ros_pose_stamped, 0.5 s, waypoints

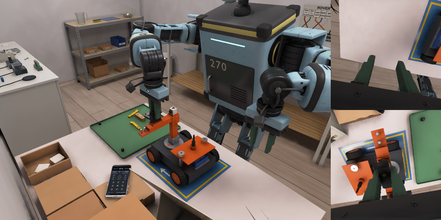R 502 -14 1059, -3 -1 -100, -1 -100 1, 19. L 362 335 1048, 0 0 -100, -2 -100 0, 42. Base. Camera 945 579 1517, -55 -66 -51, -76 65 -2
right_pose: {position: {x: 0.5018, y: -0.0136, z: 1.0586}, orientation: {x: 1.000, y: -0.004, z: -0.015, w: 0.005}}
right_gripper: {position: 0.0189}
left_pose: {position: {x: 0.3619, y: 0.3354, z: 1.0485}, orientation: {x: -1.000, y: 0.010, z: 0.000, w: 0.002}}
left_gripper: {position: 0.0421}
base: {forward: 0.0000, left: 0.0000, turn_left: 0.000}

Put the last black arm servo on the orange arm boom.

right_pose: {position: {x: 0.5018, y: -0.0135, z: 1.0452}, orientation: {x: 1.000, y: -0.004, z: -0.016, w: 0.005}}
right_gripper: {position: 0.0000}
left_pose: {position: {x: 0.3620, y: 0.3355, z: 1.0484}, orientation: {x: -1.000, y: 0.009, z: 0.001, w: 0.002}}
base: {forward: 0.0000, left: 0.0001, turn_left: 0.000}
